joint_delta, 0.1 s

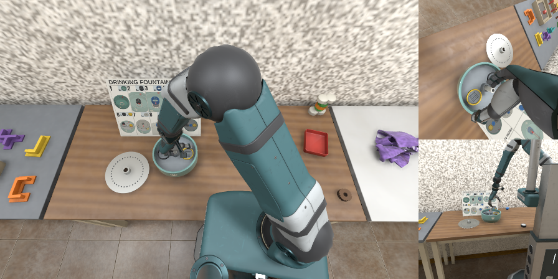R joints -55 37 117 13 -54, 327 351 183, 30 -42 -86, -19 85 -49, 78, tips 15 0 124, 21 93 125, 4 93 125. Torso joints 811. Base. Camera 3 183 923, 46 7 -88, 15 -99 0

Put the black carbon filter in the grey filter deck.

R520480552408635501t500499500m500500500 B500500500
